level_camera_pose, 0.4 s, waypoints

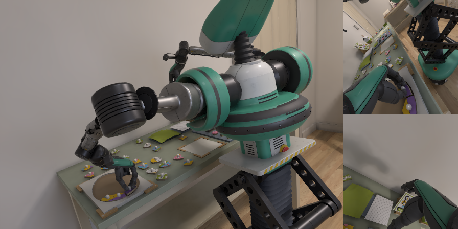R -11 231 1334, 0 100 0, -51 0 86, 96, tips 15 -12 123, 21 106 124, 4 106 125, -13 107 122, -28 104 102. L -239 467 765, -2 100 0, -74 -1 -68, 6, tips 15 -36 125, 23 -57 125, 7 -57 126, -10 -41 61, -22 -40 55. Base. Camera 1354, -5 28 96, 99 17 0
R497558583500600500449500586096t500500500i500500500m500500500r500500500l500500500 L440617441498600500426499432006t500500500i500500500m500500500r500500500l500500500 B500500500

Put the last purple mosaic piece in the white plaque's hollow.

L441618440498600500426499432000t500496499m500502499r500500501
